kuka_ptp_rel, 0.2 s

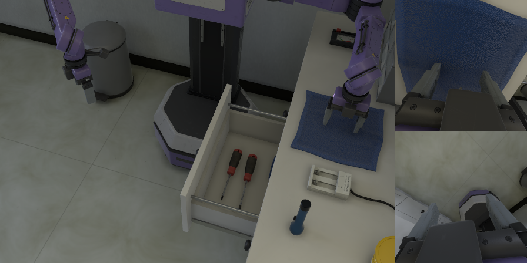R joints 120 48 49 99 84 83 -122, 521 -256 226, 0 0 -100, -64 -76 0, 94. L joints 153 93 32 93 -53 -116 40, 427 556 260, 0 -1 -100, -1 -100 1, 80. Torso joints 611. Camera 1336 424 1267, -58 -21 -79, -33 95 -1

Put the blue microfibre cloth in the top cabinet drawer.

L: PTP_REL {A1 -0.02, A2 0.17, A3 0.08, A4 0.00, A5 -0.08, A6 -0.09, A7 -0.05}
